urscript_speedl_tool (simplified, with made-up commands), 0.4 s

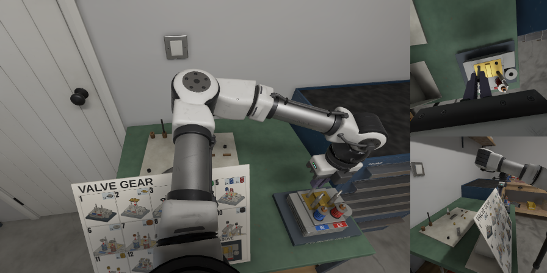R 331 506 318, -1 100 7, 99 0 14, 7. Base. Camera 658, 0 70 71, 100 0 0

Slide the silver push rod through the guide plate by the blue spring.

speedl(in_tool([-0.006, 0.000, 0.079, 0.00, 0.00, 0.00]), a=5)
rq_move(241)
set_base([0.000, 0.000, 0.000])
